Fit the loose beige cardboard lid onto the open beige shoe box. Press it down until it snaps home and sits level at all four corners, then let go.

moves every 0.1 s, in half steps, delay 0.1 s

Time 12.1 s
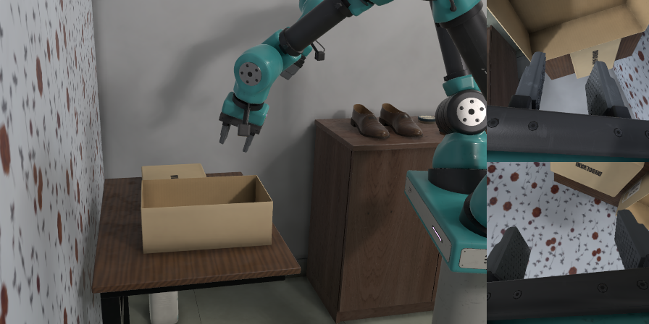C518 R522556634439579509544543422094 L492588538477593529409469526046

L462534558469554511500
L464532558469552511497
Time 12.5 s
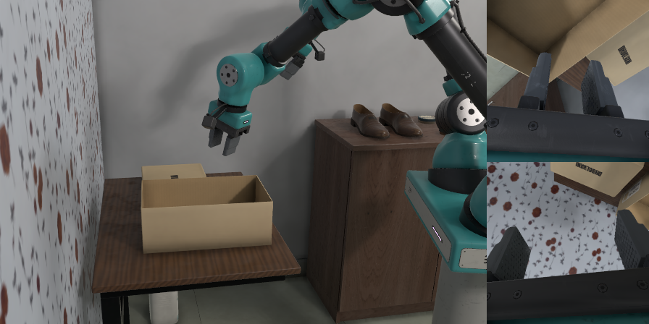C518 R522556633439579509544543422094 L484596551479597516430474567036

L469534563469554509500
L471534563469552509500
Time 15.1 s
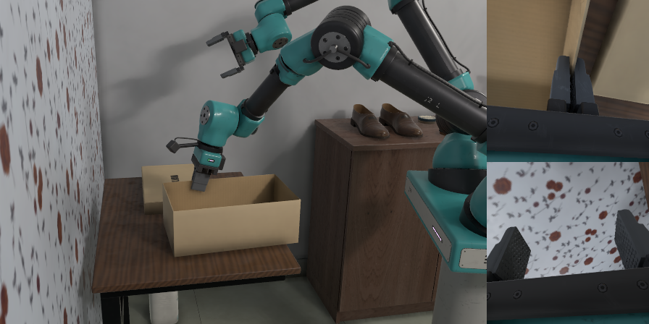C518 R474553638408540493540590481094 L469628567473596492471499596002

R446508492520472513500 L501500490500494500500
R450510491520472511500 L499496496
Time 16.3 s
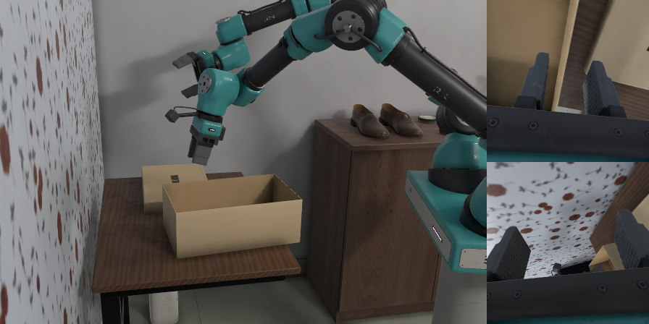C518 R450570631420538453516588545094 L469607568474596496471496595049

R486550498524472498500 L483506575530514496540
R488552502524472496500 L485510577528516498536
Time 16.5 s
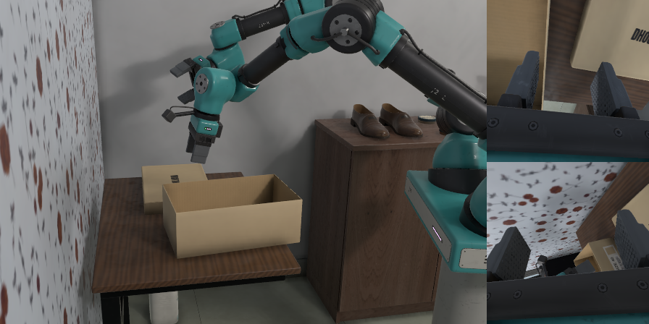C518 R449575631426543448511584554094 L467608576476597508475486596067

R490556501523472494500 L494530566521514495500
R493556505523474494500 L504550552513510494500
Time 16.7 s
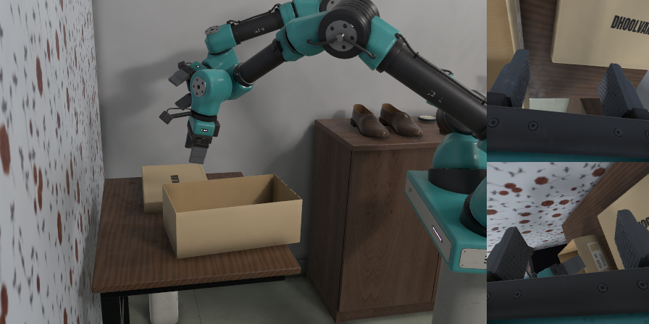C518 R448581631432549445506578562094 L466610584478596517480479596085

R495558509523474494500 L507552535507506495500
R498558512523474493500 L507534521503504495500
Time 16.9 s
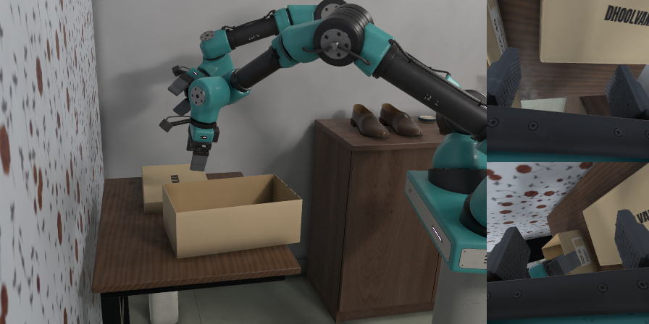C518 R447587632439555443501572569094 L467616588480596520482476595094

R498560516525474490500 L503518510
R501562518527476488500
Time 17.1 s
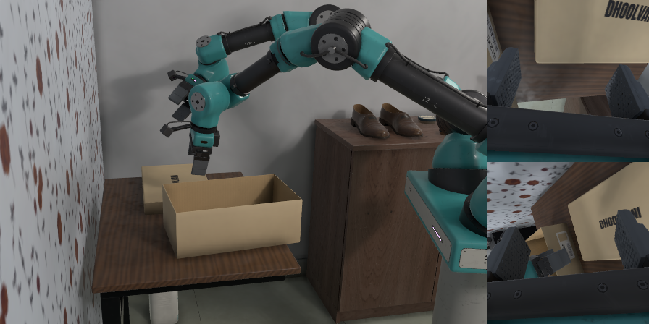C518 R447594634447563443496566575094 L468618589482596521483476596094

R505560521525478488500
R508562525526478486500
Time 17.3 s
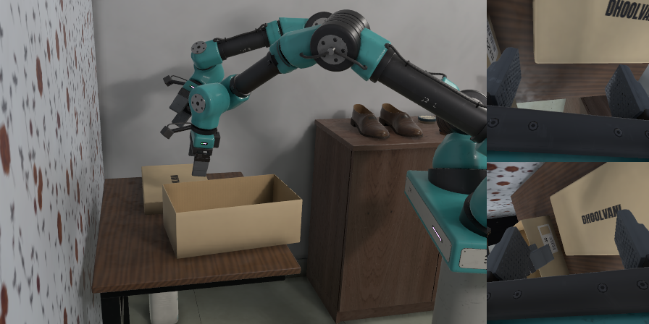C518 R447601636455570445492558581094 L468618589482596521483476596094

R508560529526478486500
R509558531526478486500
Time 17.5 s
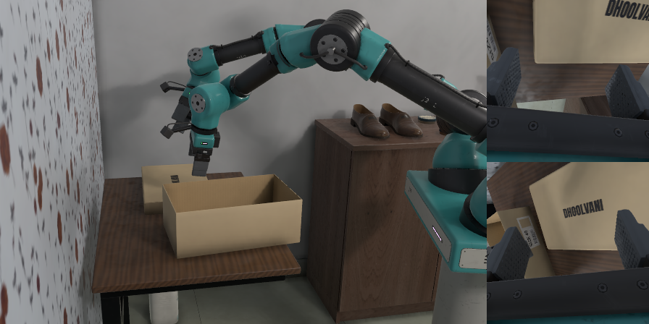C518 R448607639463578449488551585094 L468618589482596521483476596094

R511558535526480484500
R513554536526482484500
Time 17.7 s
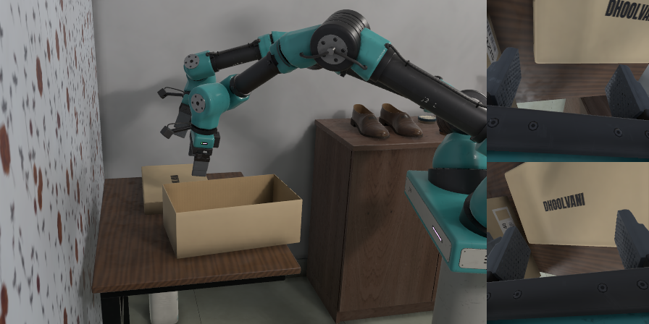C518 R450613643472584454484543589094 L468618589482596521483476596094

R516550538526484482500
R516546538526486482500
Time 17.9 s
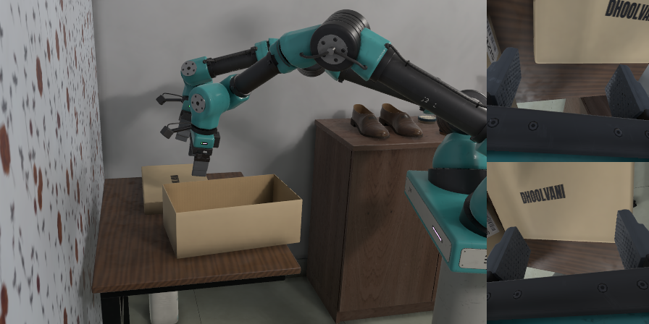C518 R451619647480590461481536591094 L468618589482596521483476596094

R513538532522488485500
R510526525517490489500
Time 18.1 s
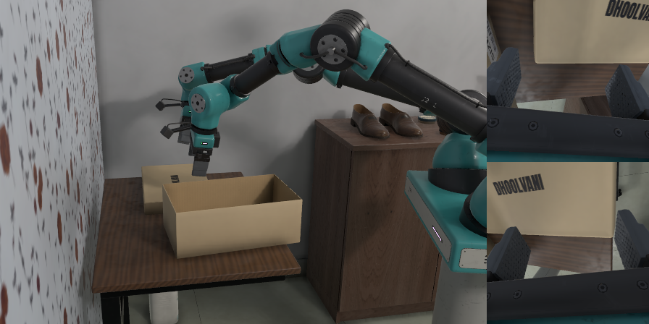C518 R453623651487594468478529593094 L468618589482596521483476596094

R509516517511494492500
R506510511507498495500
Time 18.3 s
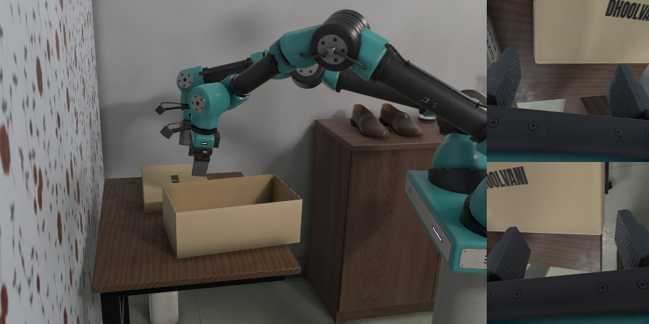C518 R454625653491595472477526594094 L468618589482596521483476596094

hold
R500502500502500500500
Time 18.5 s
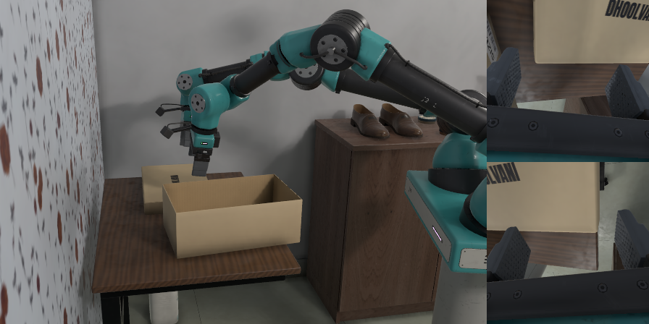C518 R454626654492596473477524594094 L468618589482596521483476596094

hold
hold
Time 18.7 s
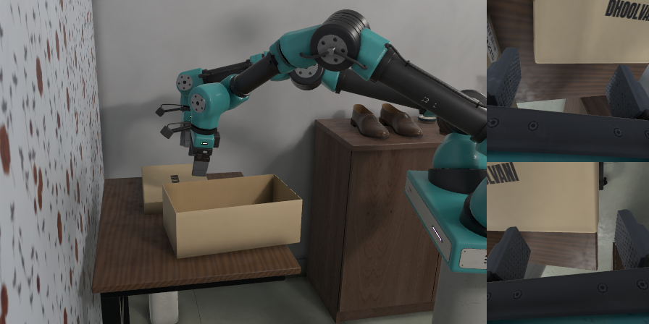C518 R454626654492596474477524594094 L468618589482596521483476596094

R495510495 L496520501
R490522489500498500500 L492542501
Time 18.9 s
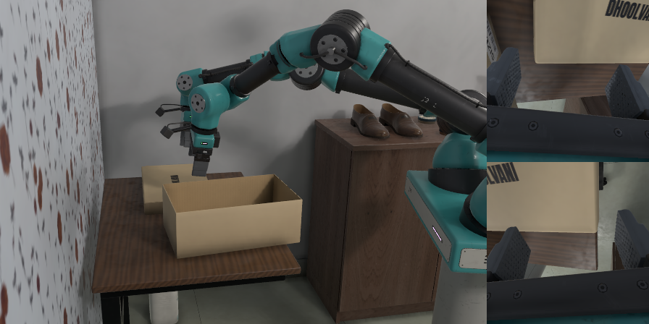C518 R454626653492596474477524594094 L467620589482596521483476596094

R488532486 L488560502
R490538485 L488566504500500502500
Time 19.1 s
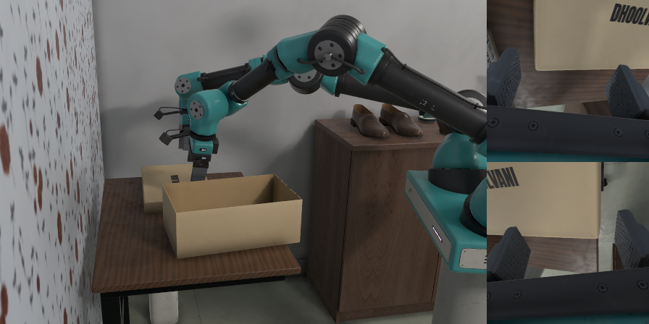C518 R452630652492596474476524594094 L466626589482596521483476596094

R492544489 L492566503
R495548495 L496558503
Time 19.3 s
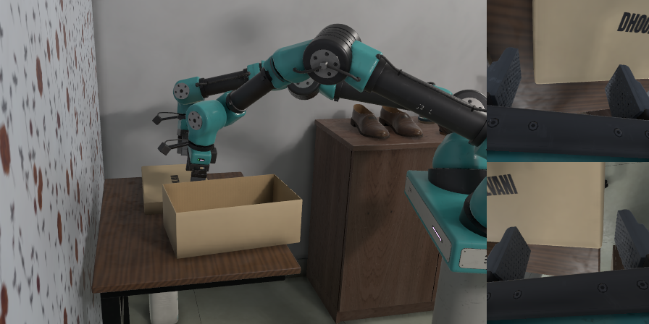C518 R452634651492596474476524594094 L465633590481596521483476596094

R500546498 L498550500
R500542498 L498542502
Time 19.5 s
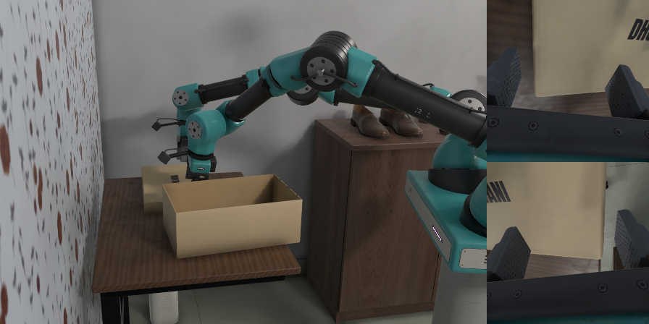C518 R451640650492596474476524594094 L465639590481596521483476596094

R501526496 L499526504
R501518494 L497516509
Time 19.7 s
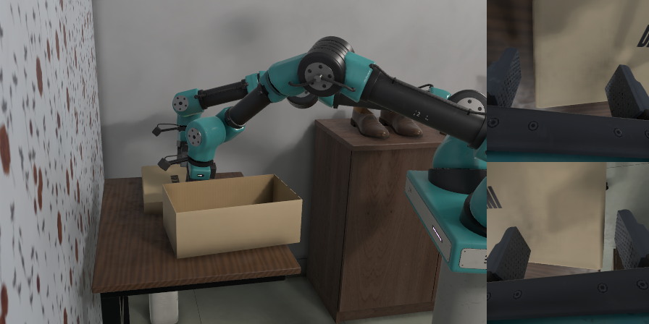C518 R452643650492596473476524594094 L465642590481596521483476596094

R502506490 L498508510
R504506485 L498506514
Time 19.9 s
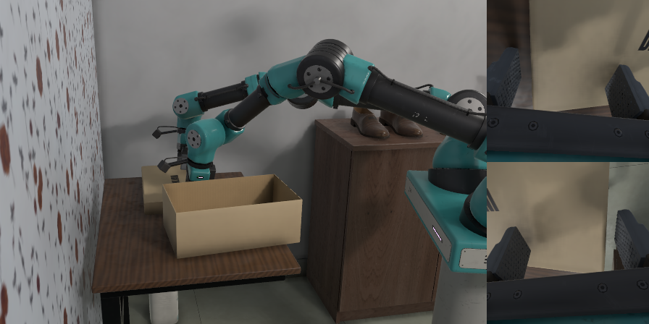C518 R452644649492596474476524594094 L464643591481596521483476596094

R504500485 L498500514
R502502488 L498500514
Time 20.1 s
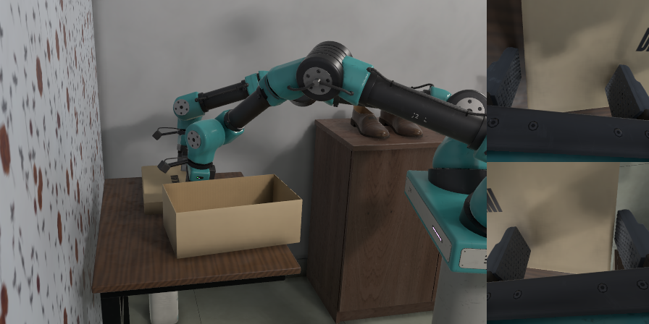C518 R452644647492596474476524594094 L464643593481596521483476596094

R501500492
hold
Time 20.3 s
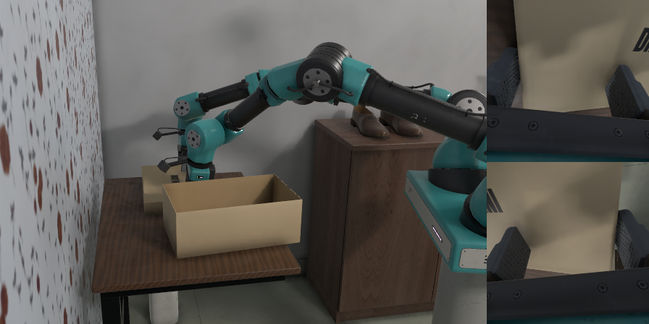C518 R452644647492596474476523594094 L464643593482596520483477596094

hold
R501500492
R501496492 L499496506
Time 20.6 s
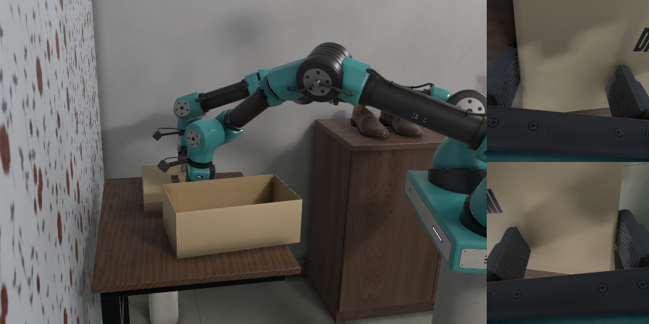C518 R452644647492596475476523594094 L464643593482596520483477596094

R502478490 L499478504502502502500
R504458489496500499500 L498456502
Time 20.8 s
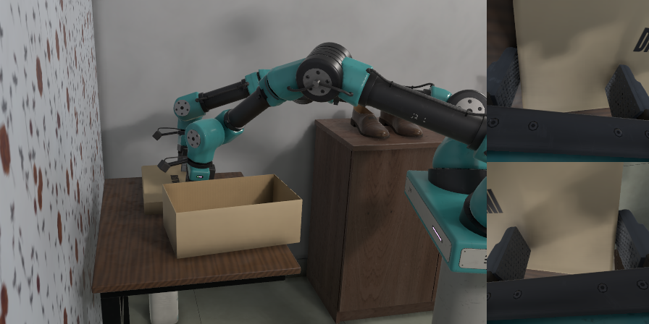C518 R452643647492596475476523594094 L464643593482596520483477596094

R508444487496502499500 L500440500502504502500
R512436484498504498500 L501432496502506500500
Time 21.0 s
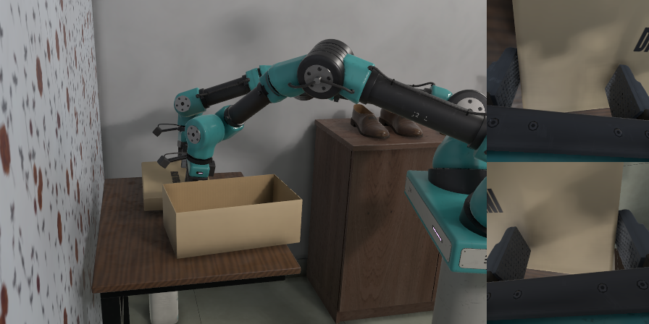C518 R453638647491596474477523594094 L464637593482596520484477596094

R517424477498506498500 L501422492502508500500
R522412474496508499500 L502410486502510500500
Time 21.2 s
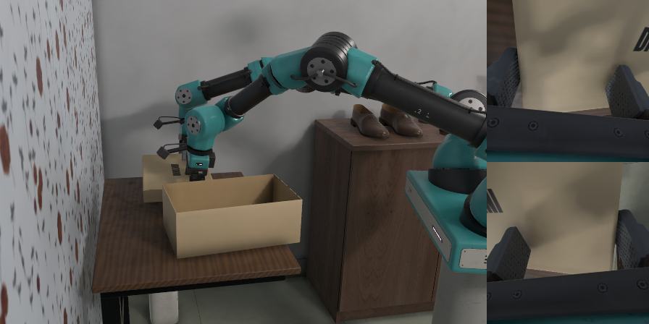C518 R454631646491596475479523595094 L464630591482596520486477596094

R528406468496512499500 L503404477502512502500
R536410458496516499500 L502406471502516500500
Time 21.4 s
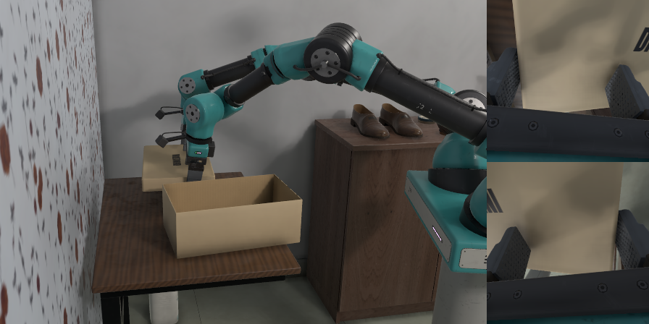C518 R456621644490596475483523596094 L465620589483596521490477597094

R549422446496522499500 L502418457502524500500
R561442434496528499500 L503436449502530500500
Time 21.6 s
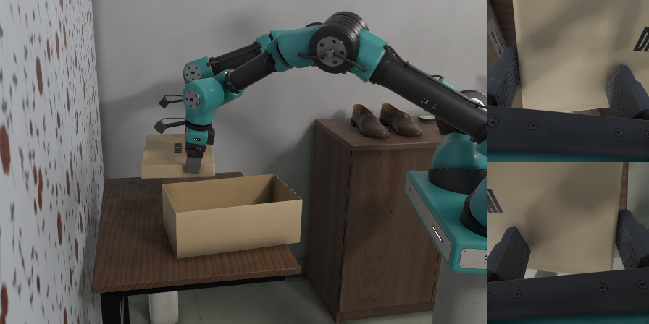C518 R460612640488596475490524597094 L465611585485596522496478597094

R568458425496532499500 L503454441500532500500
R571472421495534497500 L501470441500536500500
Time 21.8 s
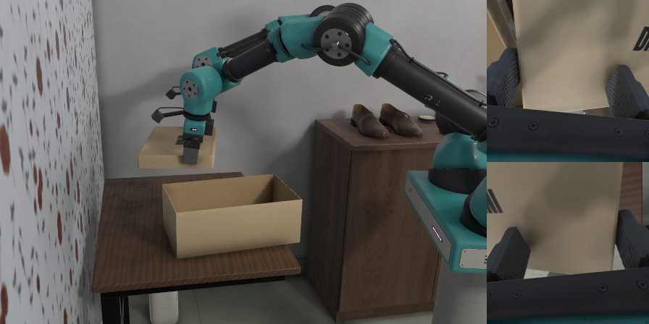C518 R467606633485596476501524597094 L465605578487597523508478597094

R571484417495534497500 L502482443502536498500
R568492415494534499500 L500488443502536498500
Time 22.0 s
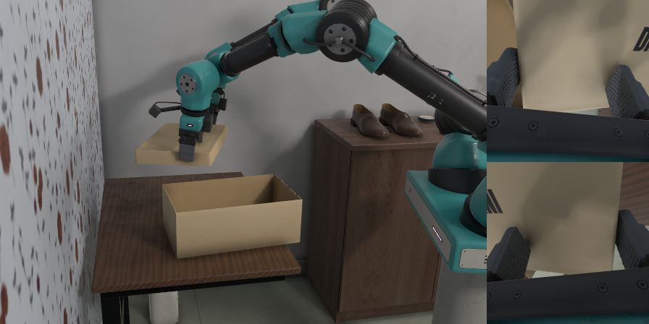C518 R475604626483596478514525596094 L465602571491597523521479596094

R566496415494534499500 L500494447500536498500
R564500416496536499500 L501498451500536498500
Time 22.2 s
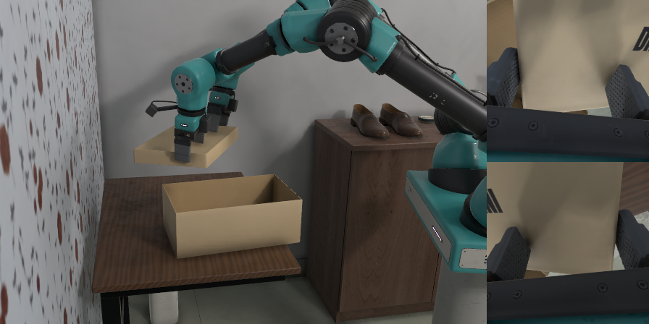C518 R482603617480596479526526593094 L465601564495597524533479592094

R562502414496536499500 L501500453502536498500
R560502412496534499500 L501502455502536498500
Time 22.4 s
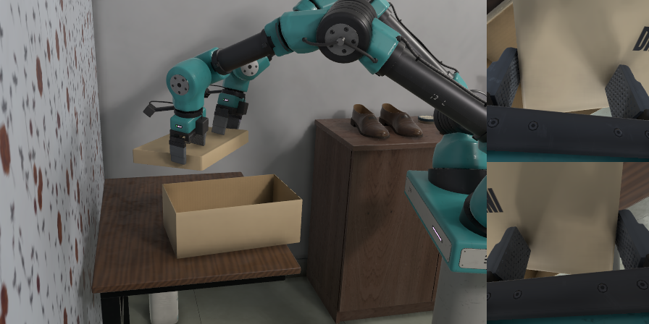C518 R489603609478596482539526588094 L465601559498597523545480587094

R557502411496534499500 L502502457500536498500
R555502409496534501500 L504502459500536498500
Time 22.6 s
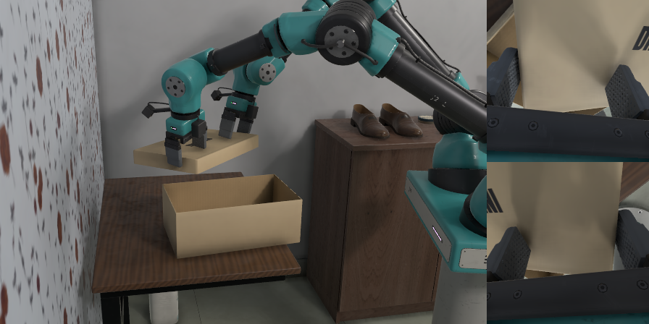C518 R495604600477596484550526582094 L465601554502597523556480580094

R553504409496534501500 L504504461500534498500
R551504409496534501500 L507504463500534498500
